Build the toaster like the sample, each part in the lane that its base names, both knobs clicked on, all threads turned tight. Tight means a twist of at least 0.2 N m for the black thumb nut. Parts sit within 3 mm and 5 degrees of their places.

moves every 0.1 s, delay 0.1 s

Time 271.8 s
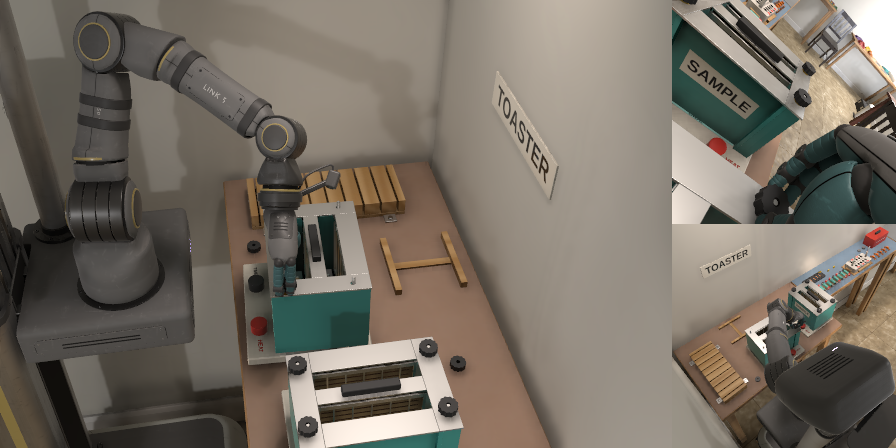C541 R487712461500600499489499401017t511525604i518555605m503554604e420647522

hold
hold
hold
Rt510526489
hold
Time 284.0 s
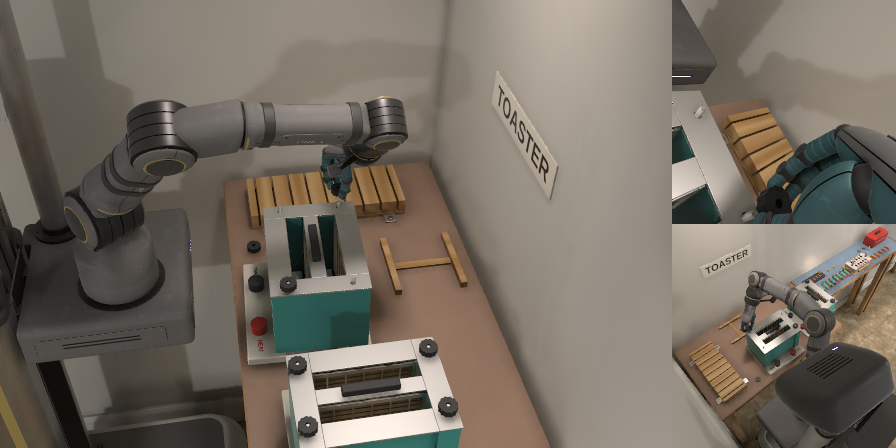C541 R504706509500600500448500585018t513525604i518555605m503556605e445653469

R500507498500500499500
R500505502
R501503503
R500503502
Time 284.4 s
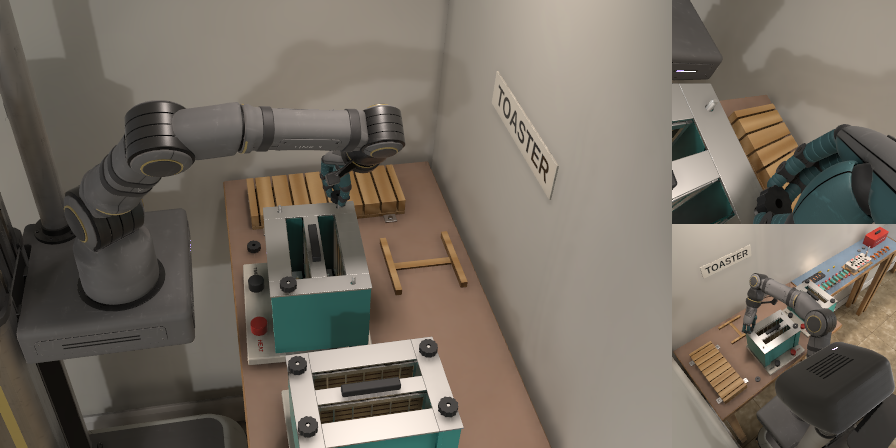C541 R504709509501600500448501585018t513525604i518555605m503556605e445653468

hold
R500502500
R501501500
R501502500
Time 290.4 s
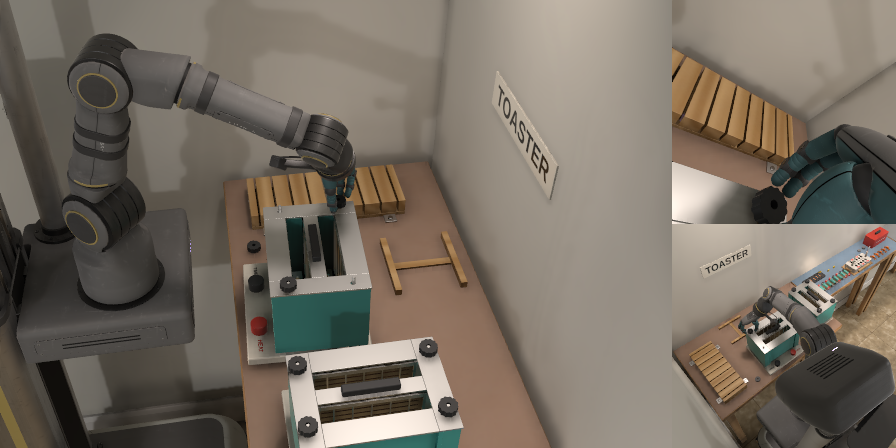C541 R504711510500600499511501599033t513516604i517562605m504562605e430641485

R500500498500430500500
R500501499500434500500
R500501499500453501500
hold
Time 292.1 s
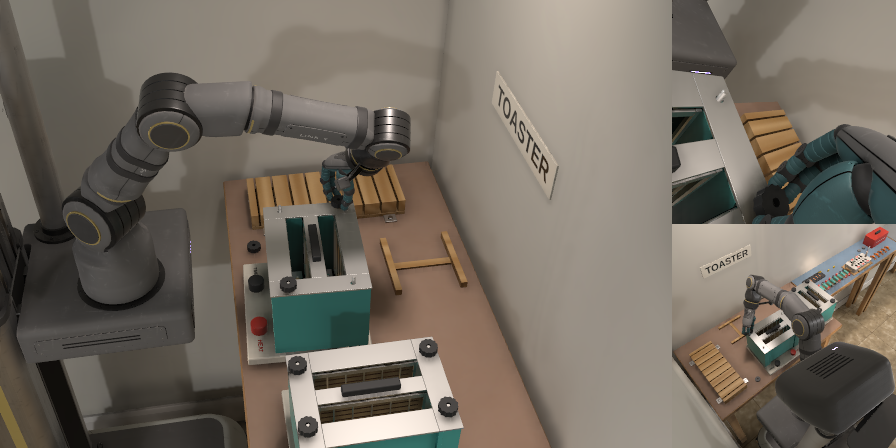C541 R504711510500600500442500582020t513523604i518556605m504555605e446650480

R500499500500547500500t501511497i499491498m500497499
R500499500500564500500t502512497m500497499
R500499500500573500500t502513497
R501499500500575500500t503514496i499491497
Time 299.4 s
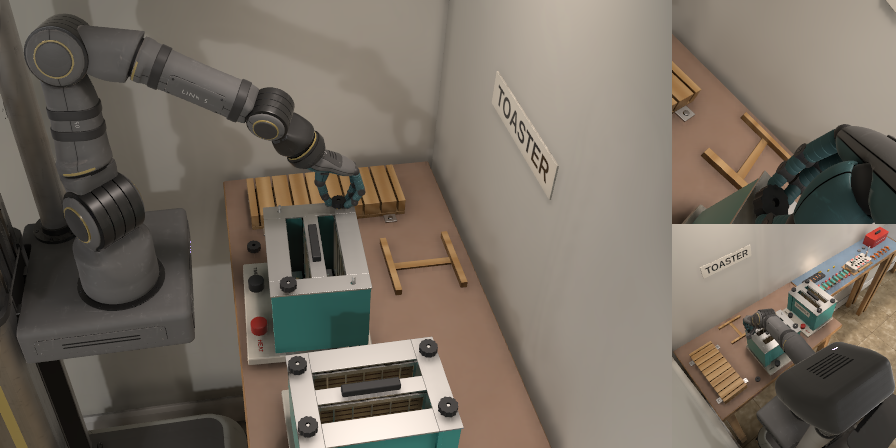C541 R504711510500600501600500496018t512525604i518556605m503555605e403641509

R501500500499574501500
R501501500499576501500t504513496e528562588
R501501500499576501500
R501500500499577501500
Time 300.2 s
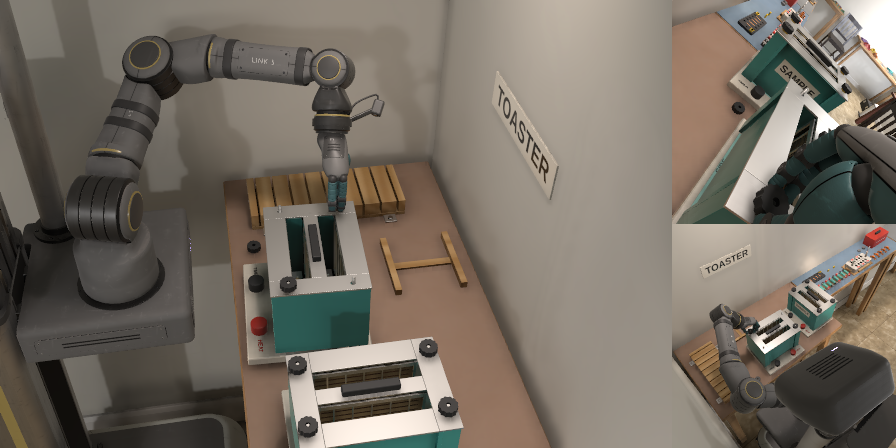C541 R504712510500600500480500402019t513524604i517555606m504554604e429673546

R500499500
Rt503517495m500496499
hold
hold
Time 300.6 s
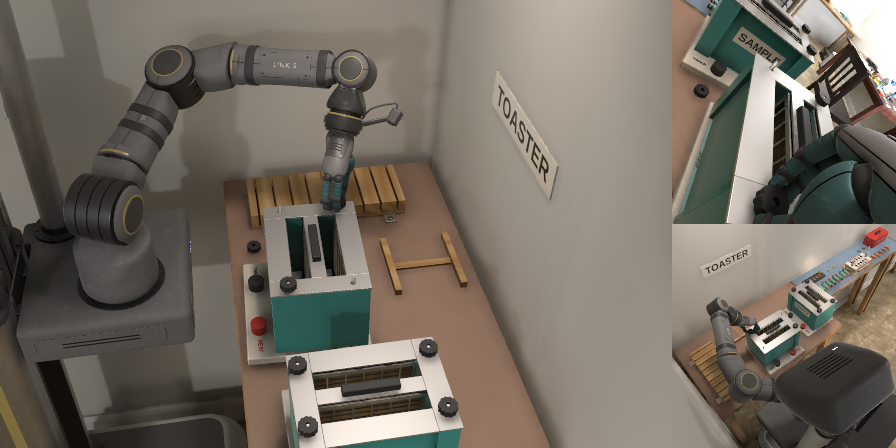C541 R504712510500600500467500406018t513524604i517556606m504554605e433675545

R500499500500498500500t502510497i500492497m500498499
R500499500500496500500t500503500i500498500m500499500
R500499499500493500500t500499500i500501500m500501500
R500499499500487500500t500499500m500501500
R501498499500470500500t500498500i500501500m500502500
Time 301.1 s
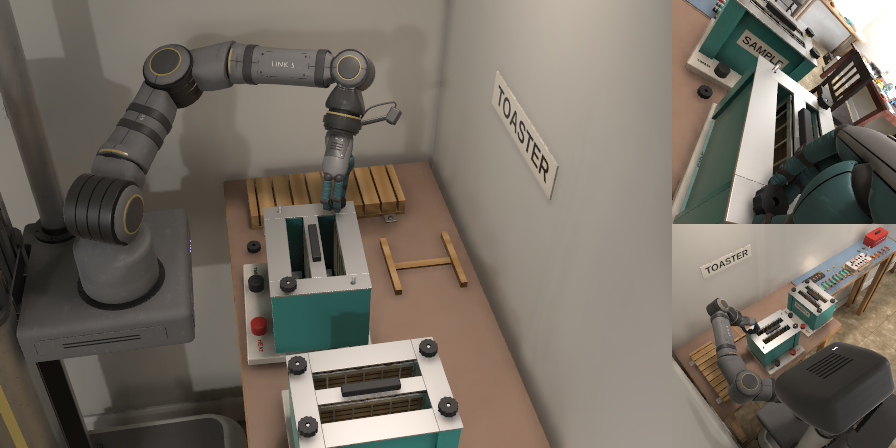C541 R504711510499600500472500404021t513523605i518557606m504555605e431674546

R500498499501451500500t500498500i500502500m500503500
R500498499501437500500t500494500i500506500m500506500
R499499499500431499500t500495500i500504500m500506500
R500499499500430499500m500504501e446456468
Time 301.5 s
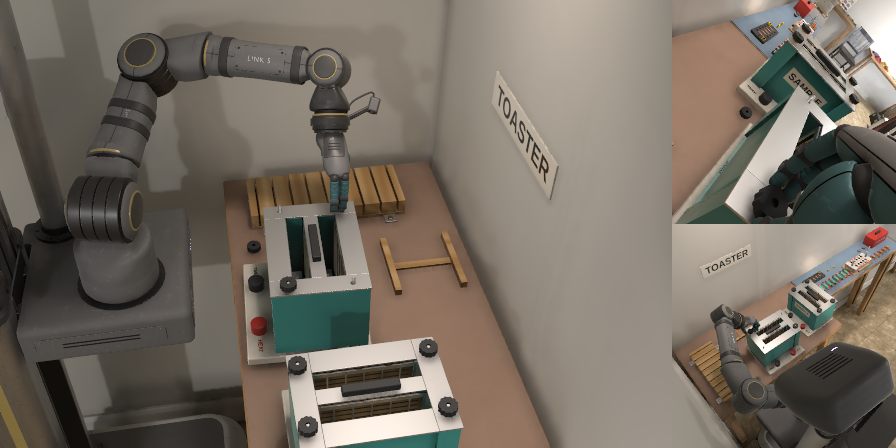C541 R504711510499600501527501404029t513519605i518561606m504560605e414664544

R501499499500430499500
R501499499499431499500
R501499499499431499500
R501501499500432499500
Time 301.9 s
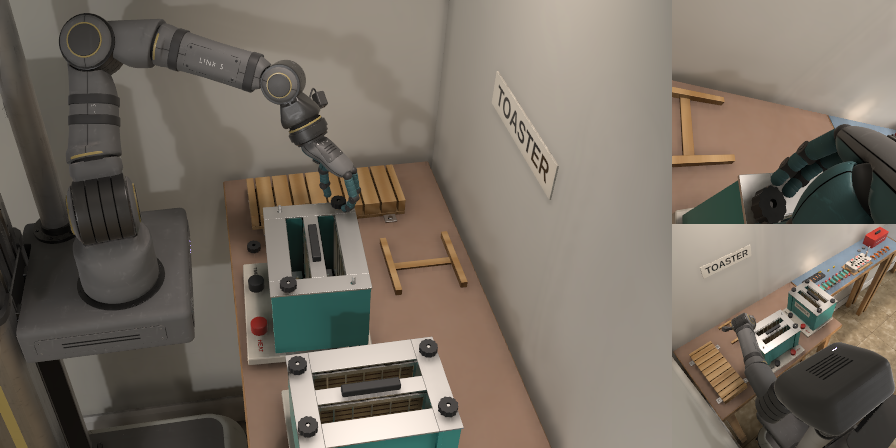C541 R504710510500600501589501454033t513517605i518562606m504562606e402647523

R501503499500432500500
R501505498499433501500
R501504498499433500500
R502501499500432499500
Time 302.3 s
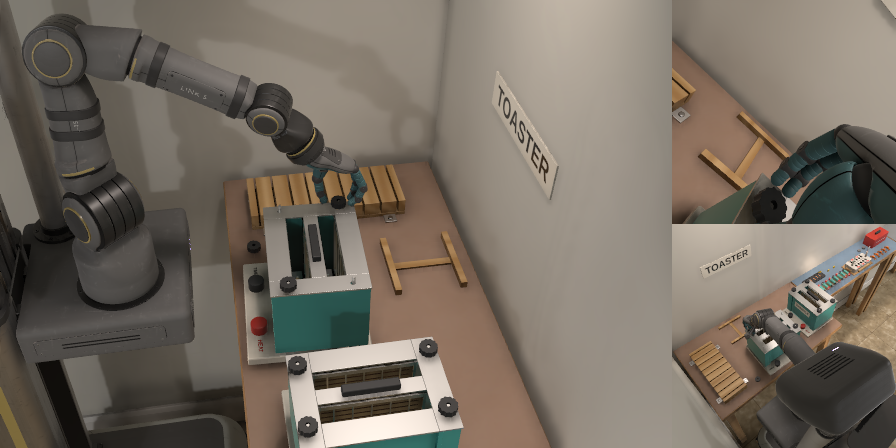C541 R504711510499600500595501530033t513517605i518562606m504562606e408638497

R502499499501431499500
R502499499501430499500
R502499499500430499500
R501500499501430499500e556516472
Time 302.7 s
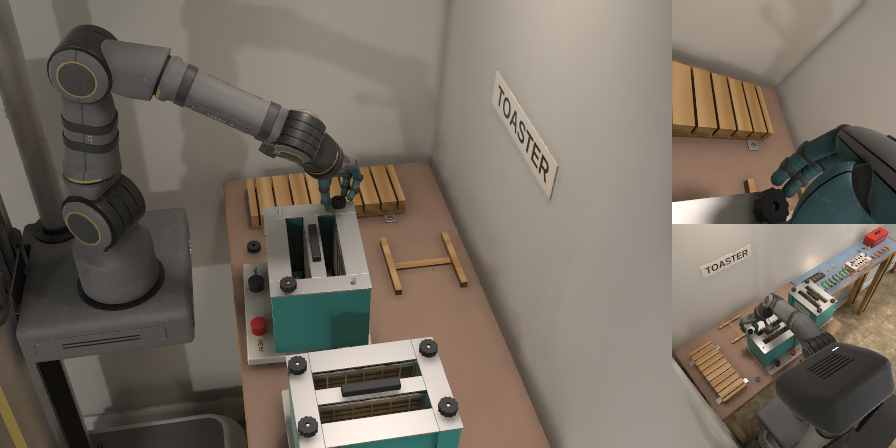C541 R504711510499600500545500590033t513517605i518562606m504562606e424640489

R501500499501430499500
R500501498501430500500
R500501499500432500500
R500501499500449500500
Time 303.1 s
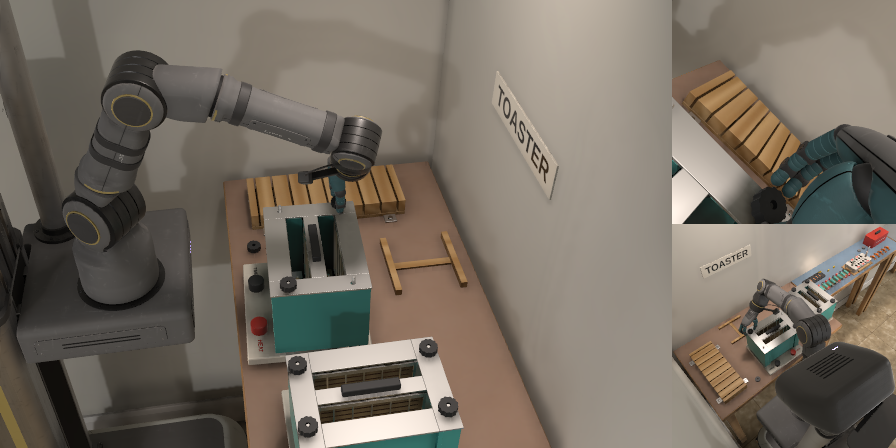C541 R504711510500600500465500594033t513517605i518562606m504562606e443647482

R500501500500471500500
R500500499
hold
hold
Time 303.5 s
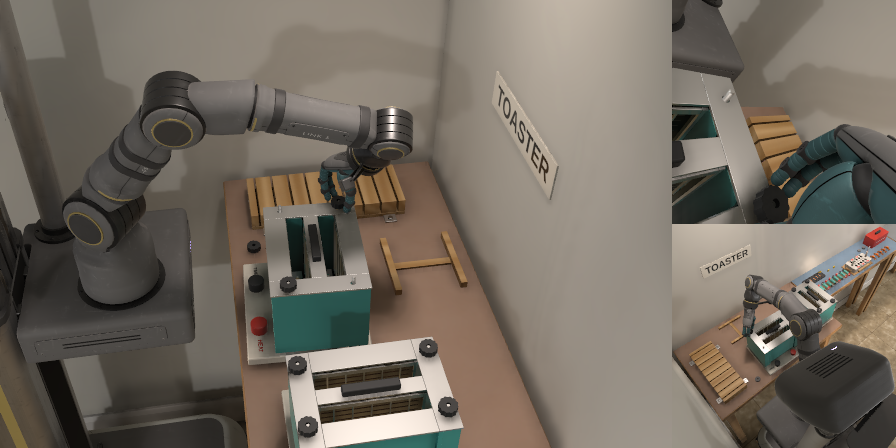C541 R504711510500600500434500575033t513517605i518562606m504562606e448650482

R501500500500502500500t500503500i500496500m500497500
R501499500500503500500t500506500i500493500m500494500
R501499500500504500500i500493500
R500499500500504500500t500505500i500495500m500494500
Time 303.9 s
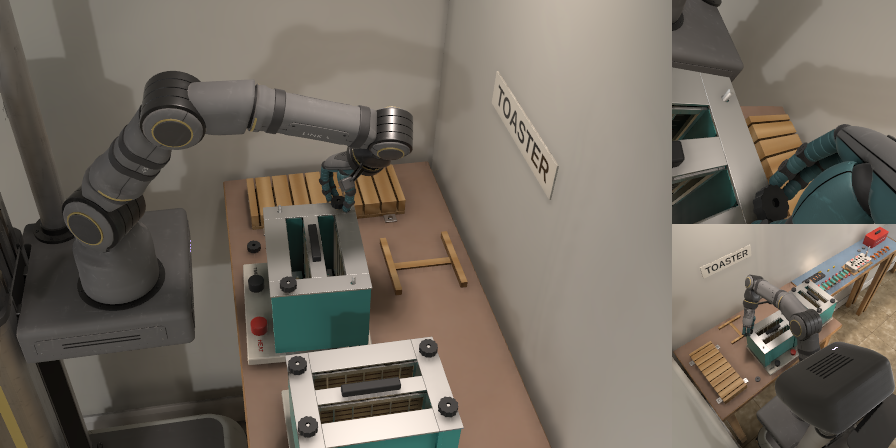C541 R504711510500600500436500577024t513521605i518557606m504558606e448650482

R500500500500504500500t500502499i500497499m500499499
R500500499500505500500t500508498i500492498m500498499
R500500499500509500500t501515495i499488496m500496498
R500500499500518500500t502518495i499487496m500495498
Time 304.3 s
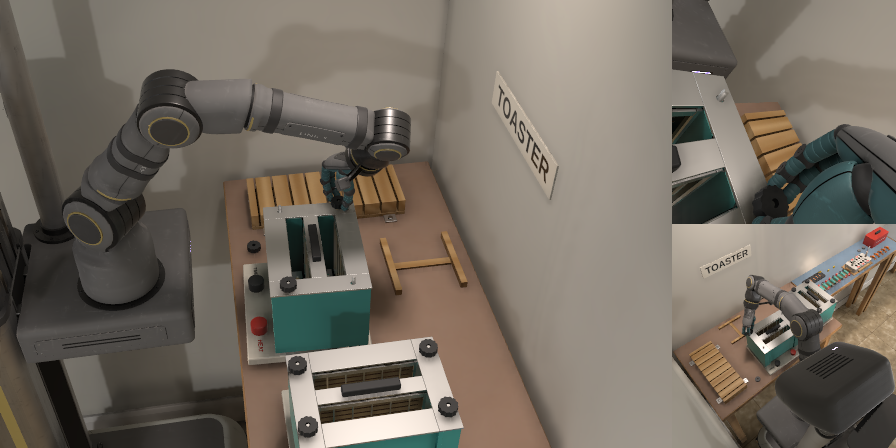C541 R504711510500600500441500581020t512523604i518555606m504555605e446649482

R500500500500537500500t502518494i499486495m500494498
R500499500500556500500
R500499500500569500500t503518494
R500499500500574500500
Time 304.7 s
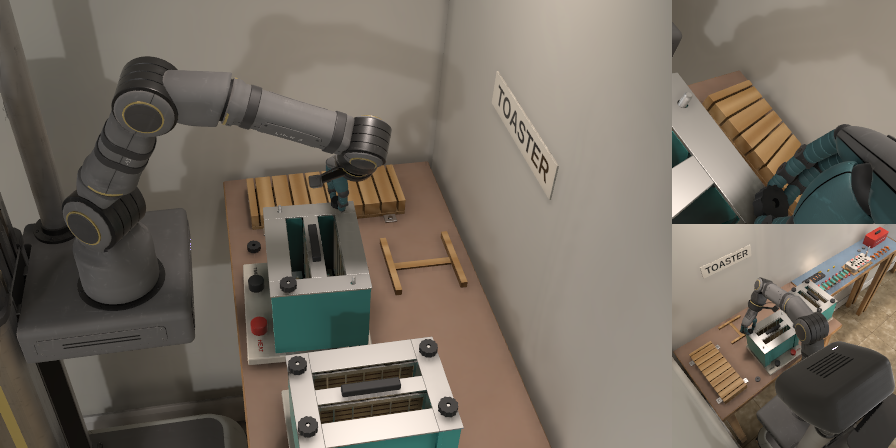C541 R504712510500600500491500600018t511523604i518555605m503554605e435643484

R501499500500575500500
R500499499500576500500
R500500499500575500500
R500499499500574500500e452500535
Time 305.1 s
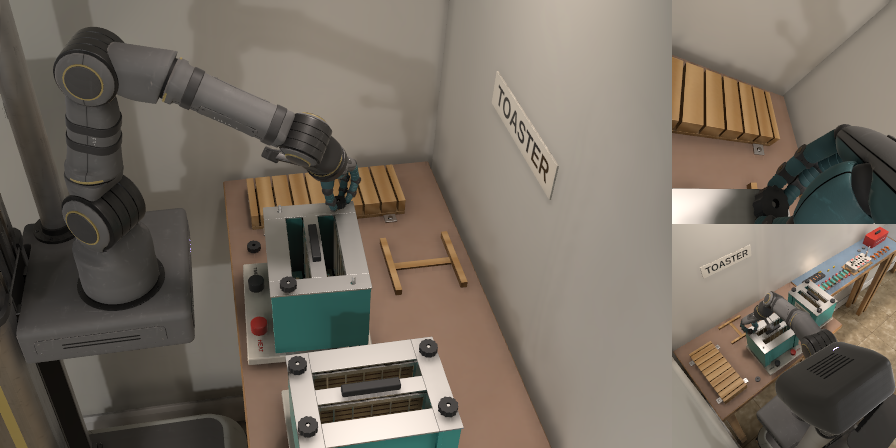C541 R504712510499600500572501570018t511524604i518555605m503554605e415638493

R500499500500570499500
R501498500500568499500t505517494e473512557
R501498501499568499500
R501498500499571500500
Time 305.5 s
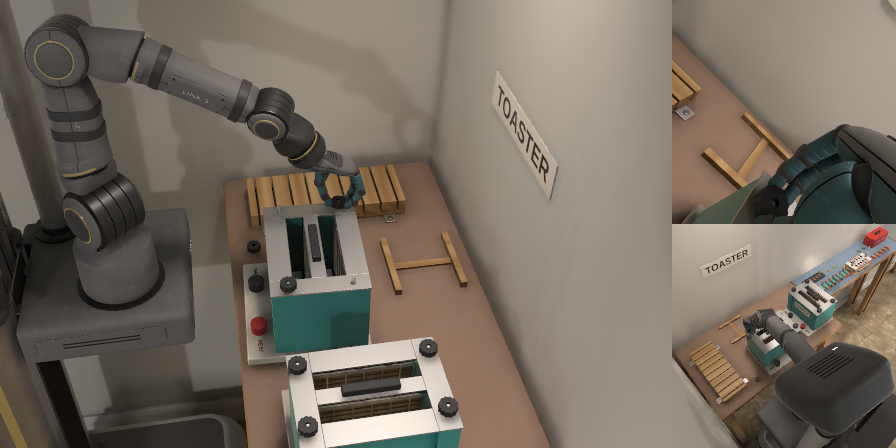C541 R504711510500600501600500496018t512524604i518555605m503554605e403641509

R501499500499574500500
R501500500499576500500
R501500500499577501500
R501500500499577501500
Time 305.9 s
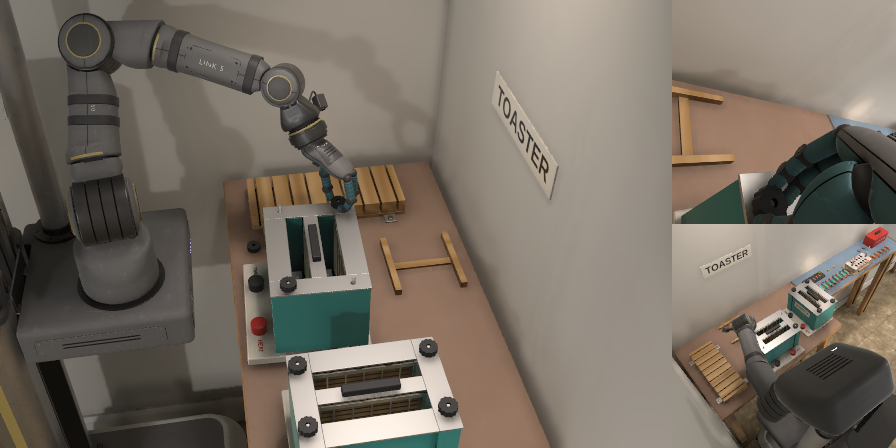C541 R504711510500600501561500421018t513524604i518555605m503554605e408658538

R501500500500576501500
R501500500500576500500
R501500500500561501500
R501499500500537501500
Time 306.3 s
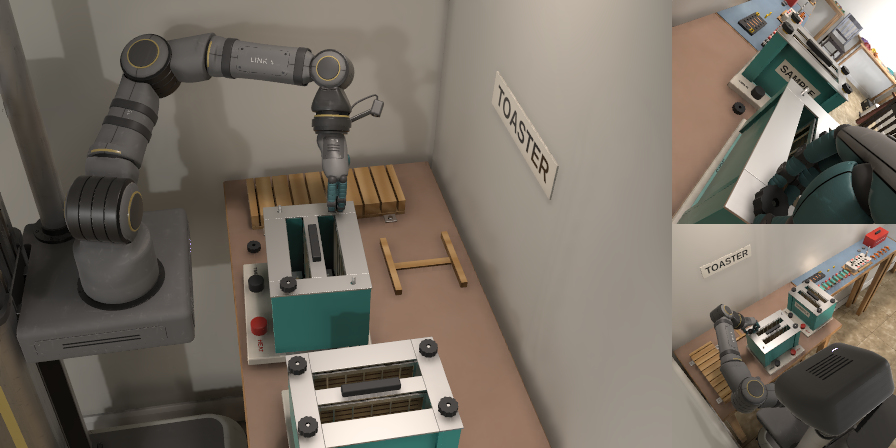C541 R504712510501600500480500402018t513524604i518555605m503554605e429672546

R500499500500515501500
hold
hold
Rt503517495i499487496
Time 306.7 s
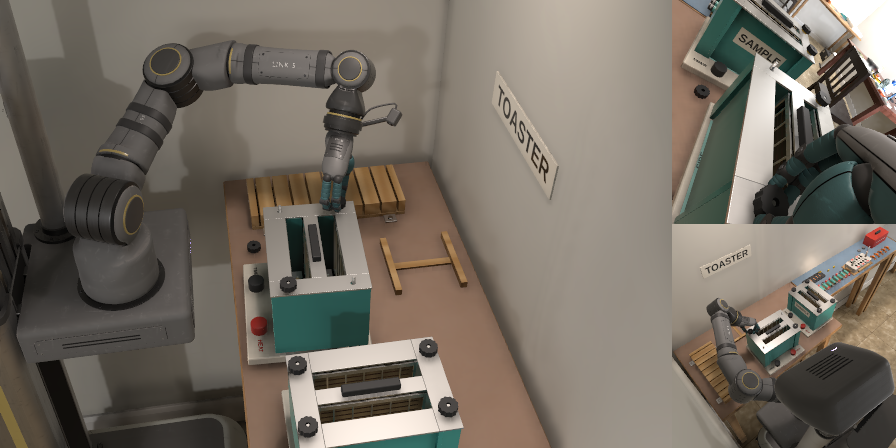C541 R504712510500600499467500406018t513524604i518555605m503553605e433674545

R501499500500498501500t501508498i500494498m500498499
R501499500500496500500t499500500i501500500m500501500
R501499500500493500500t500499500i500501500
R500499499501487500500t500498500i500501500m500501500
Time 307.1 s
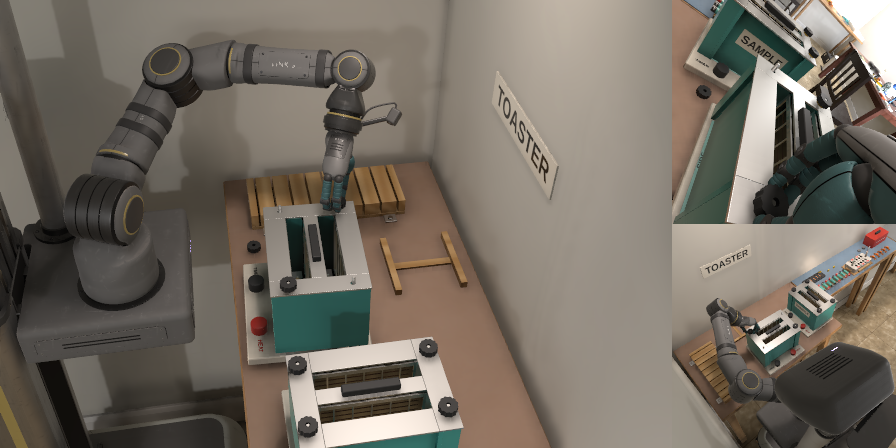C541 R504712510500600499471499404021t513522604i518557606m503555605e432673545

R501498499501470500500t500498500i499501500m500502500
R501497499501451500500t500496500i500502500m500503500
R500498499500437500500t500495500i500505500m500506500
R499498499499431500500
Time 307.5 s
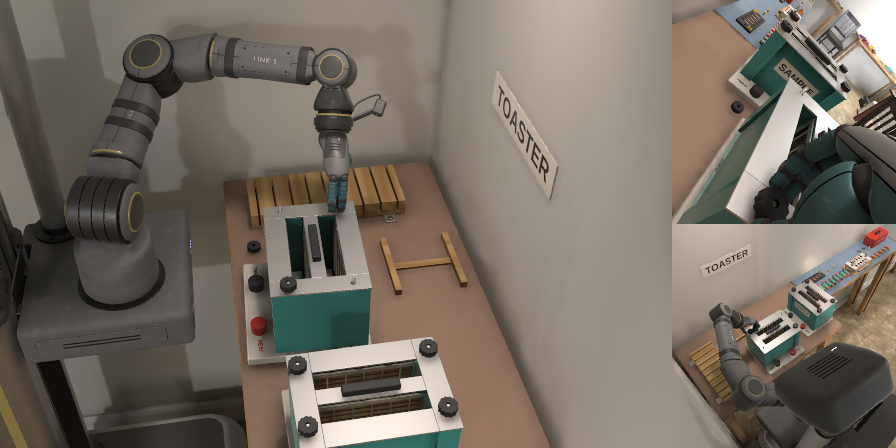C541 R504711510500600501517501401027t513519604i518559606m503558605e419667545

R500500499499430500500
R501499499500430500500i500501500
R501499499500430500500
R501500499500431499500
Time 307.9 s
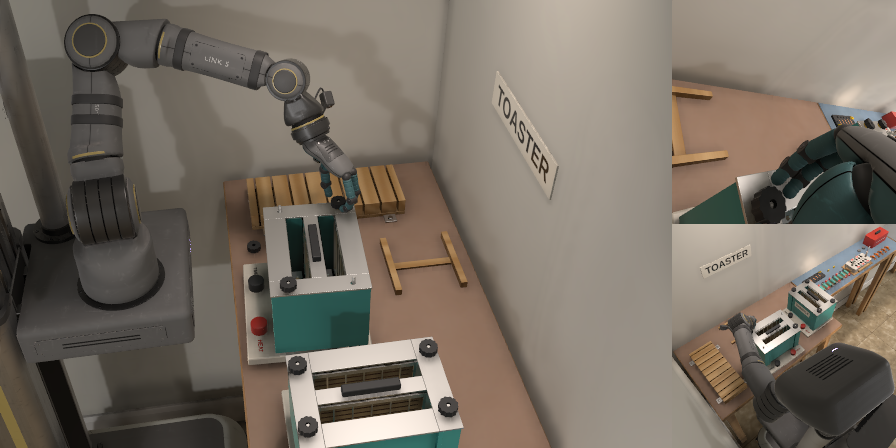C541 R504710510499600500584501445033t513517604i518563606m503562605e404650528

R501501499500433499500e494461414
R501504499500435500500
R501504499499436500500
R501503498499436500500
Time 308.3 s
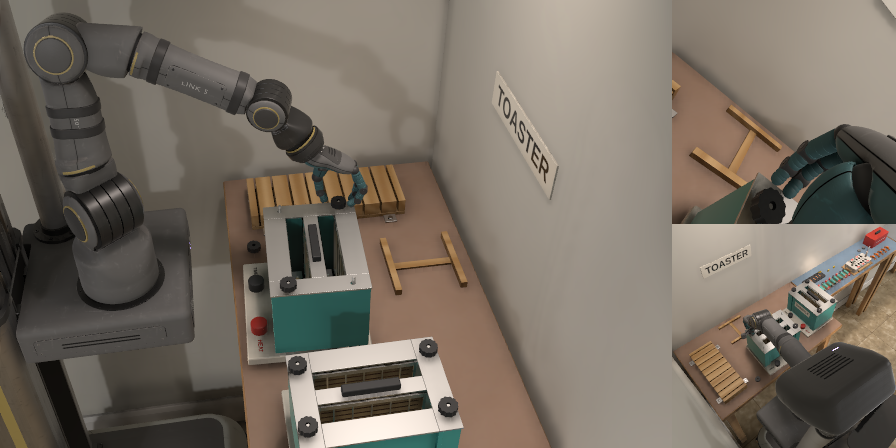C541 R504711510499600500598501519033t513517604i518563606m503562605e405639501

R502501499500435500500
R502499499500432499500
R502499499501430499500
R501499499501430499500
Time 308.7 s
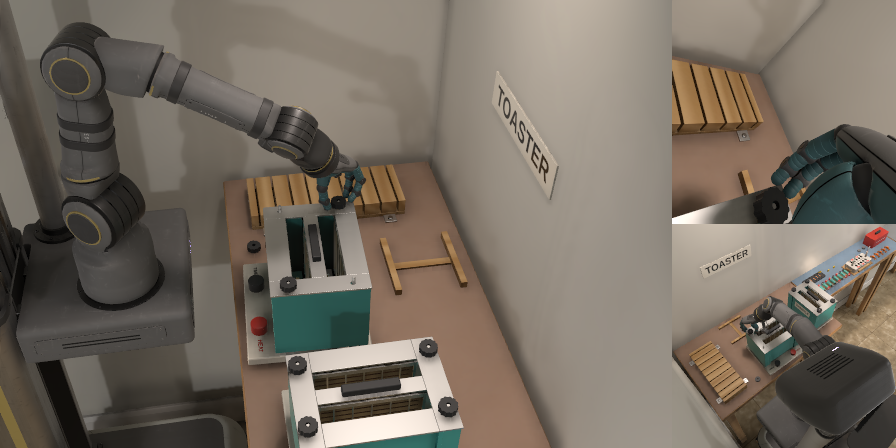C541 R504711510499600499557501582033t513517604i518563606m503562605e418639491

R501500498501430500500
R501500499500430500500e556520475
R501500499500430500500
R500501499501431500500
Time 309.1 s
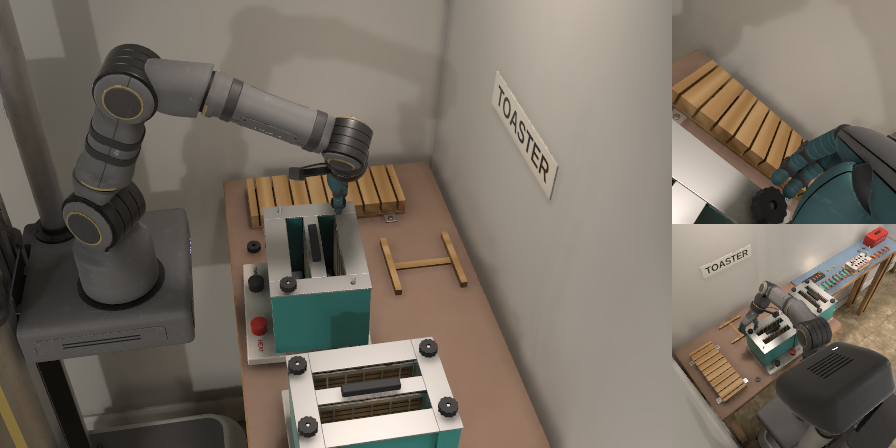C541 R504711510500600499478501598033t513517604i518563606m503562605e438644483

R500501499501445500500
R500501499500467501500
hold
R500500499500497500500
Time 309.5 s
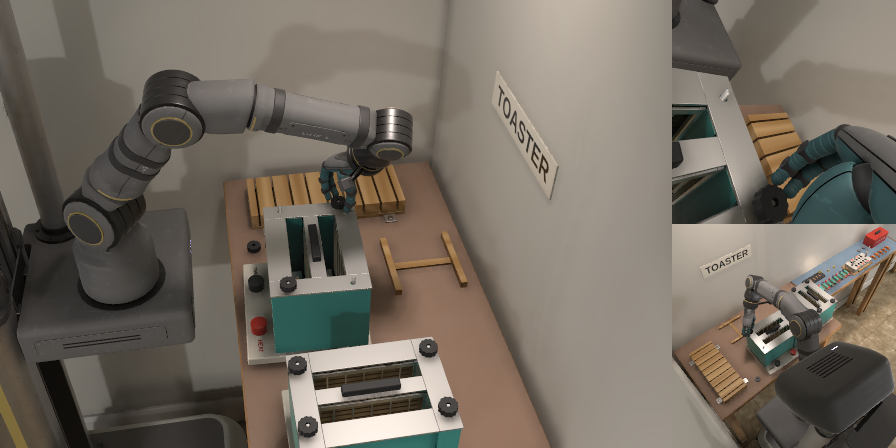C541 R504712510500600500435500576033t513517604i518563606m503562605e448650482

hold
hold
R500499500500500500500
Rt500502501i500496500m500497501
R500499500500502500500t500504501i500494500m500496501
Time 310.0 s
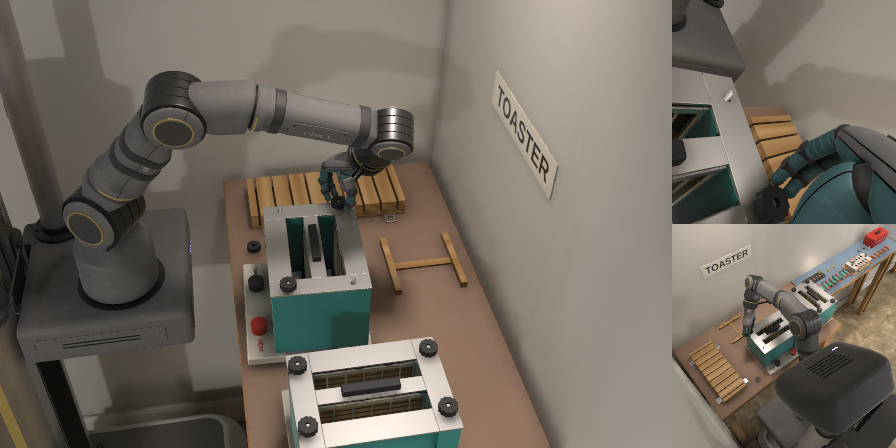C541 R504712510500600500434500575032t513517604i518562606m503561605e448650482

R500500500500503500500i500494500m500495500
R500500500500504500500t500505500i500494500m500494500
R500500500500503500500t500506500
R500500500500504500500t500505499i500496499m500499499
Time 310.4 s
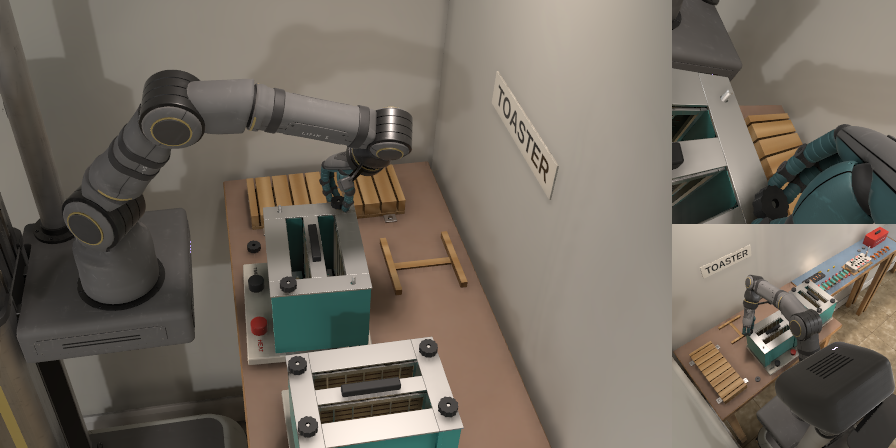C541 R504712510500600500437500578022t513521605i518556606m503555606e447650482

R500500499500505500500t501511496i500492497m500498498
R500500499500510500500t502517494i499489496m500496497
R500499499500519500500
R500499500500539500500t502516495i499489496
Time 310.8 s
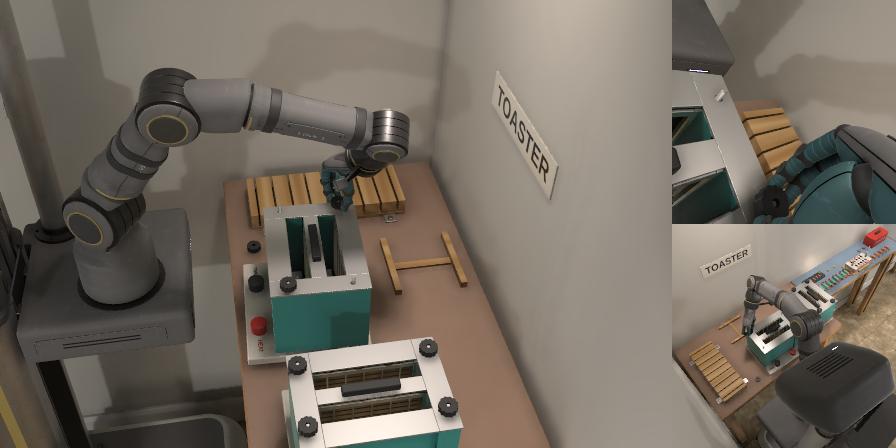C541 R504712510500600500446500584019t512523604i518555605m503554604e445649482

R500499500500557500500t503516495i499488496
R500499500500570500500t503513496i500490497m501497499
R500499500500575500500t503511497i500492498m501499500
R500499500500576500500t503513497i500491498m500498500
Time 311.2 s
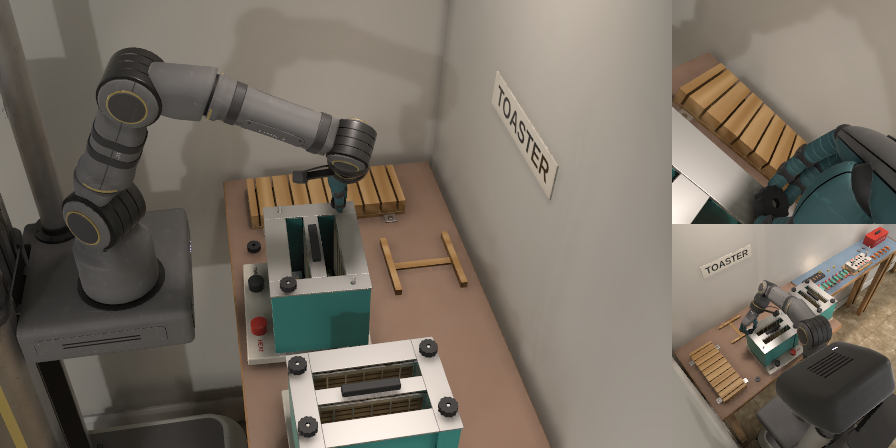C541 R504712510500600500515501599019t512523604i518555605m504554604e429641486

R500499500500576500500t503515496i499490497m500497499
R500499499500576500500t503517495i499489496m500496499
R500499500500575499500e452501536
R500499500500571499500t504518494i499487496m500494498
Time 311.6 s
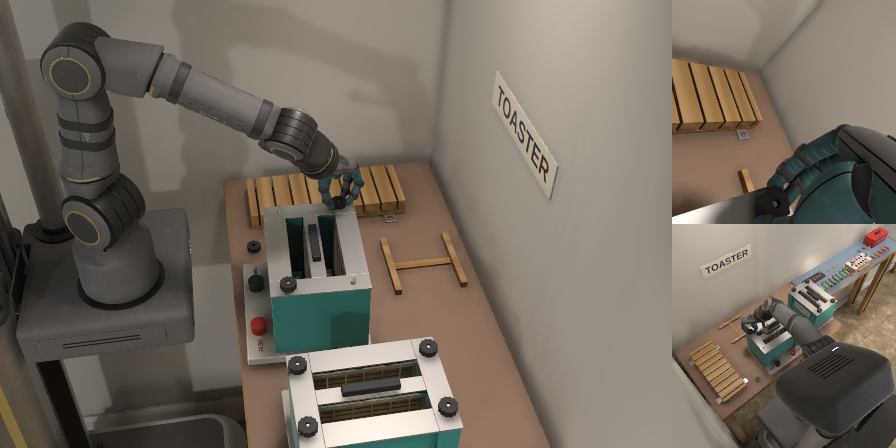C541 R504712510498600500586501550019t512524604i518555605m503555605e410638495

R501498500499567499500e474512556
R501498500499567499500
R501498500499570500500
R501499500499574500500
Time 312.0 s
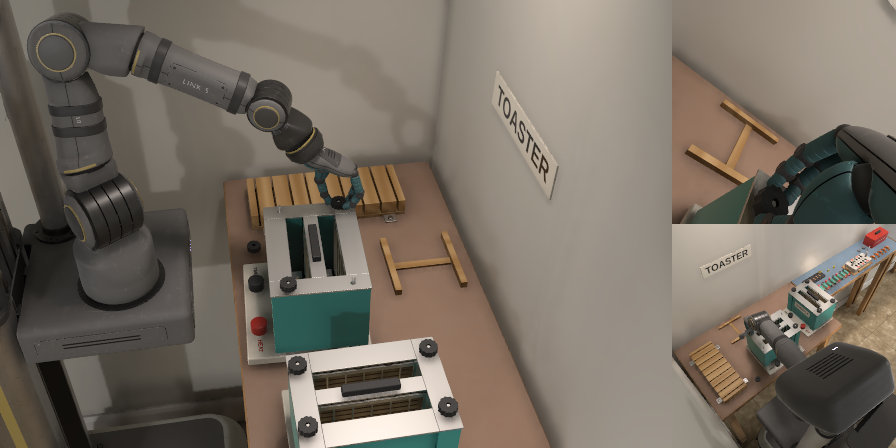C541 R504711510500600500597500474018t513524604i519555606m503554605e402644517

R501500499499576500500
R501500499499577500500
R501500499500577500500
R500500499500577500500
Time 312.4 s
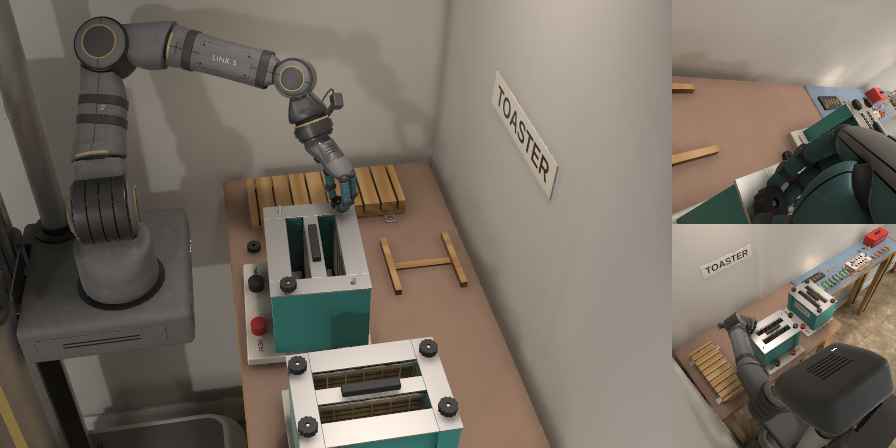C541 R504712510500600500541500409018t513524604i519555606m503554605e413662542

R500500499500576500500
R500500499499558500500
R500500499500534500500t503516495i498486495m501494498
R499499499500513500500
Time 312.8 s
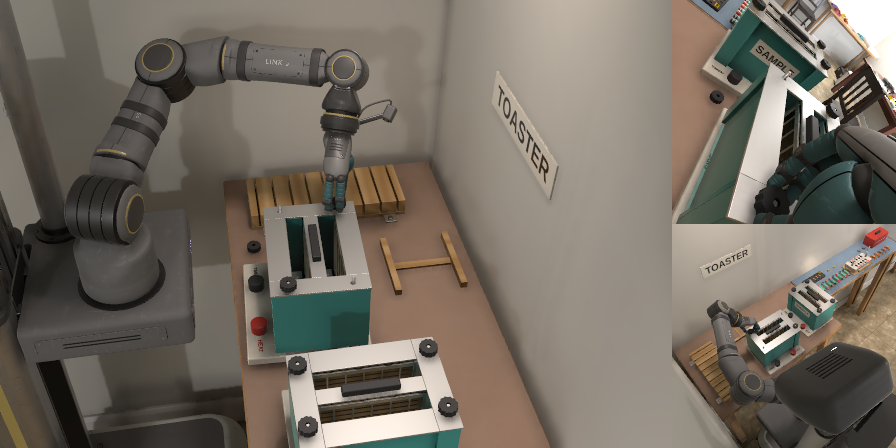C541 R504712510500600499471499404018t513524604i518555605m503554605e432672545

hold
Rt502513496i499488496m500495498
Rt501511497i500490497m500496499
Rt500508498i500493498m500498499
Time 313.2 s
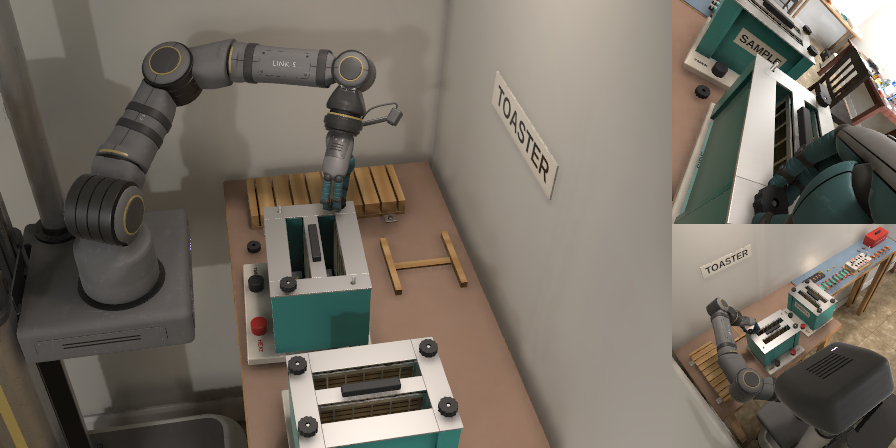C541 R504712510500600500468500405018t514523604i518555605m503554605e433673544

R500500500500498500500t500502500i500498500m500499500
R500499500500496500500t500499500i499501500m500501500
R500499500500492500500i499501500m500502500
R500499500500484500500t500499500i499502500m500502500
R500499499501466500500t500498500i500502500m500503500
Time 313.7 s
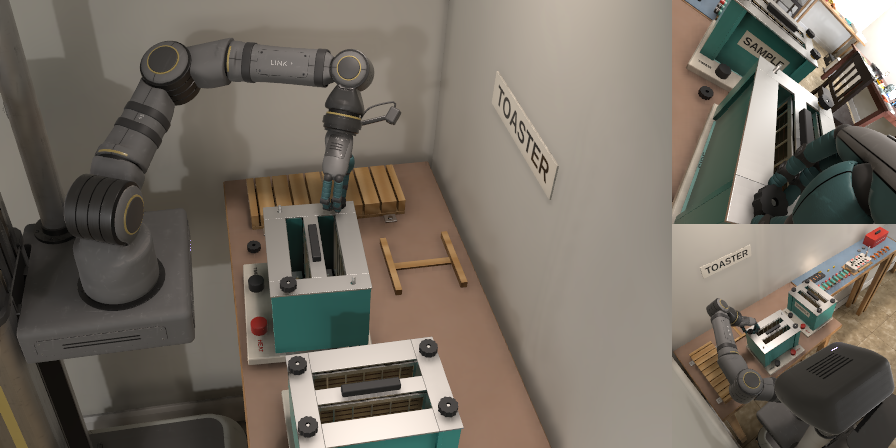C541 R504712510500600500473500404022t514522604i518558606m503556605e430672545

R500498499501448500500t500495500i500505499m501506500
R500498499500435500500t499495500i500505499m501506500
R500499499499431500500i500503500
R500499499499430500500
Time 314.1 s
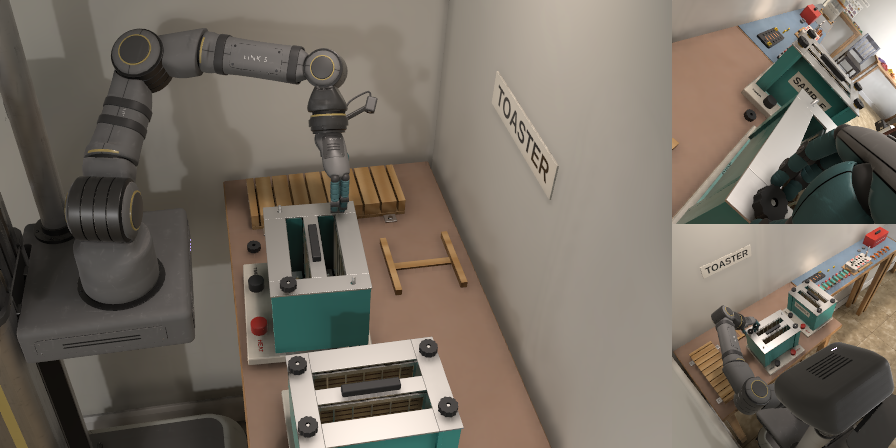C541 R504711510500600501531501405032t513518604i517562605m504561605e413662541

R501499499500430500500
R501499499500430500500e472450426
R501500499500431499500
R501502499500433499500
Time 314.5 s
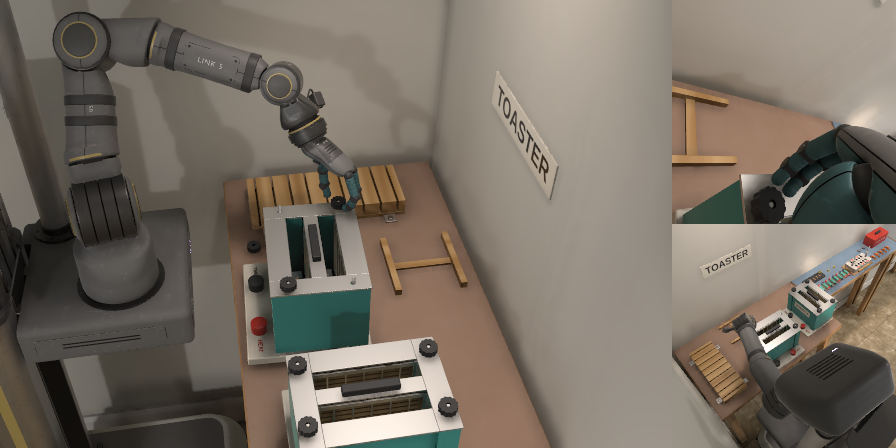C541 R504710510499600500591501458033t513517604i517563606m504563605e402645518

R501504499500435500500
R501504498499436501500
R501502498499436500500
R502500499500435499500
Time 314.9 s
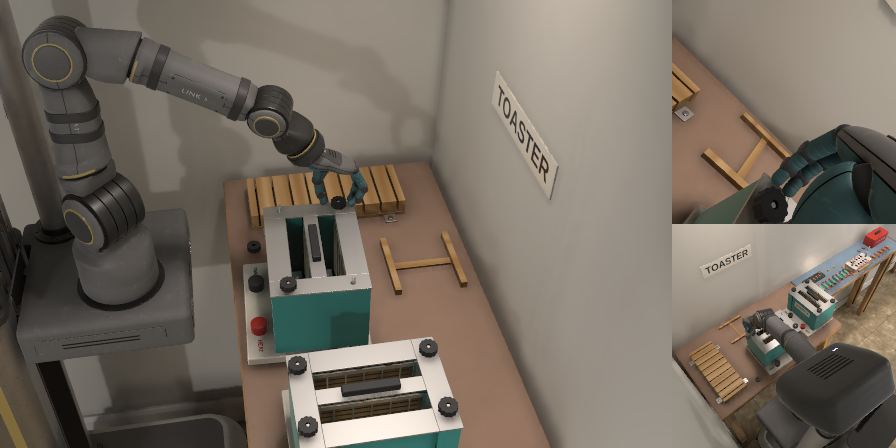C541 R504711510499600500595501532033t513517604i517563606m504563605e408639496

R502499499501432499500
R502499499501430499500
R501499498501430499500
R501500498500430499500e556515475
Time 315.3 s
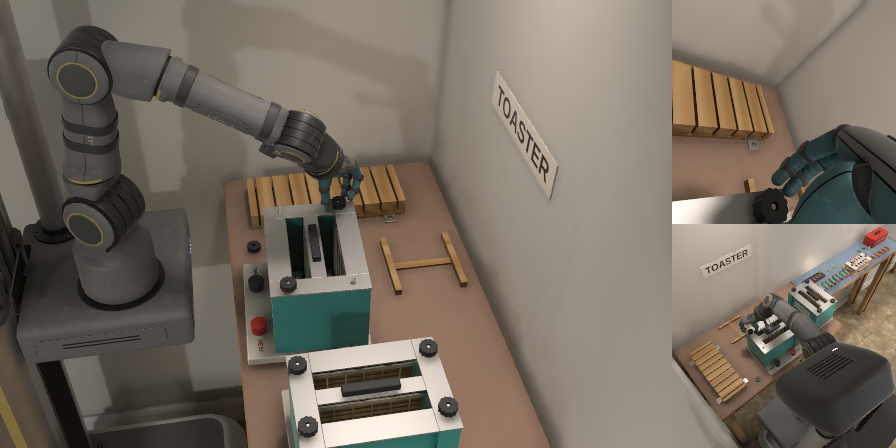C541 R504711510499600500544501590033t513517604i517563606m504563605e424640489

R500500499500430500500
R501501499500430500500
R500501499501432500500
R501501499501449501500
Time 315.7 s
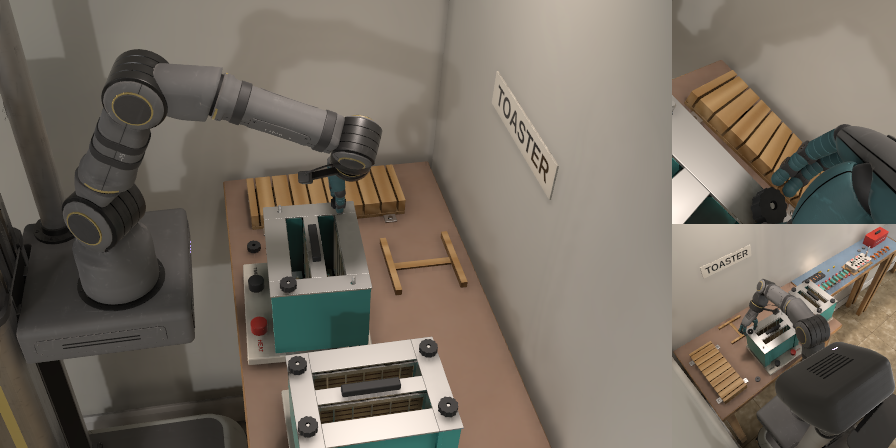C541 R504711510500600499464501593033t513517604i517563606m504563605e443647483

R500501499500471501500
hold
hold
R500499500
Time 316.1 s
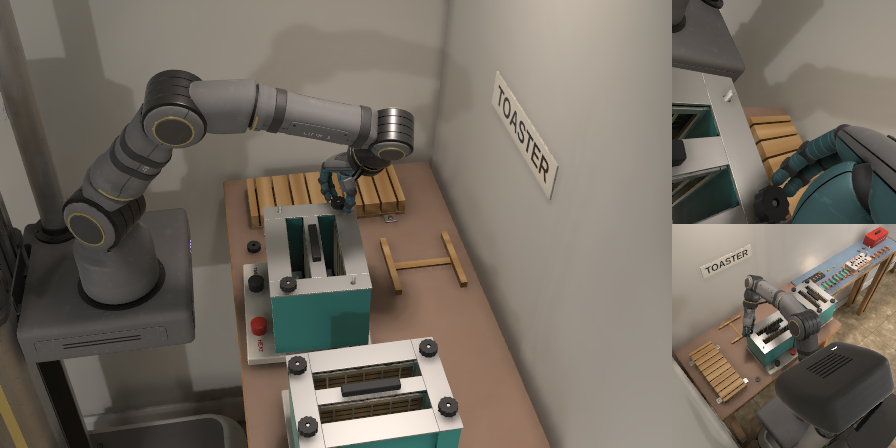C541 R504712510500600500434500575033t513517604i517563606m504563605e448651483

hold
Rt500505500i500494500m500496500
R500499500501502499500t500506500
R500500500501503499500i500494500m500495500
R500500500501504499500t500504500i500495500m500495500
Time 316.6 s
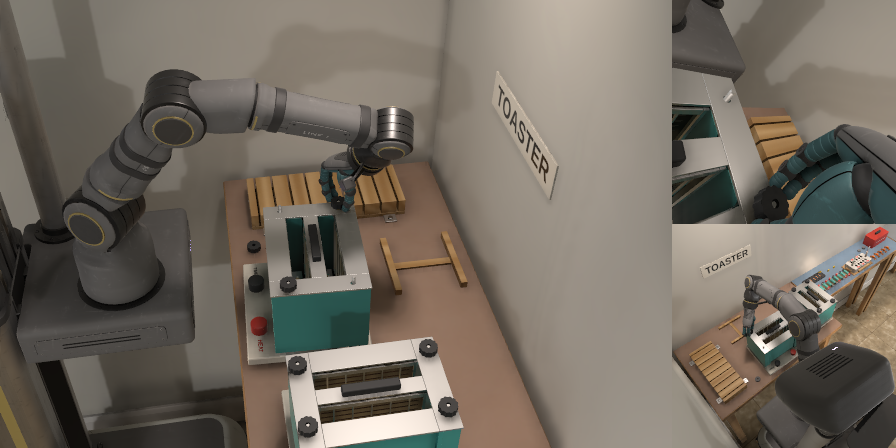C541 R504712510500600500435500576024t513521604i517557606m504559605e447650483

R501500500500504500500t500499500
R501500500500504500500t500502499i500497499m500501500
R501500500500506500500t500509498i500494498m500500499
R500500499500511500500t501515496i500490497m500498499
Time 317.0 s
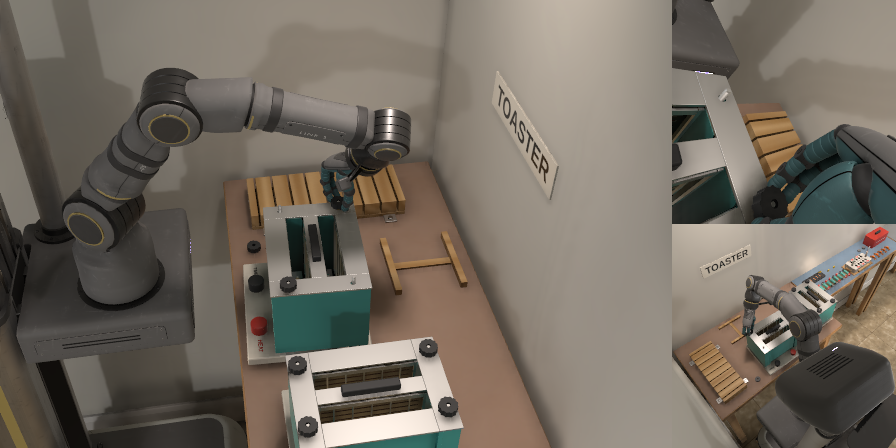C541 R504712510500600500439500579022t513522604i518555606m504557605e447650483

R500500499500523500500t501517495i500488496m500496498
R500500500500543500500t502517495i499487496m500496499
R501499501500560500500m500496499
R501499500500571500500
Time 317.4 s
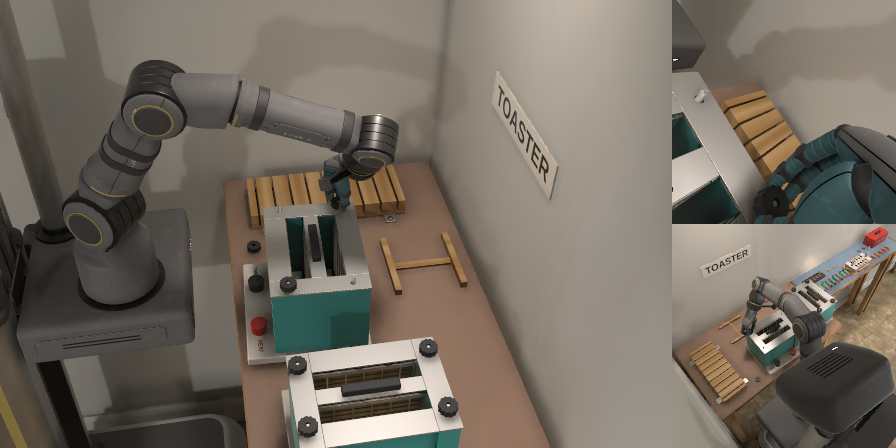C541 R504712510500600500476500597019t512524604i518555605m504555604e438645484

R501499500501575500500t503518494
R501500500501576500500i499487496
R501500499500575500500
R501500499500572500500t503518494
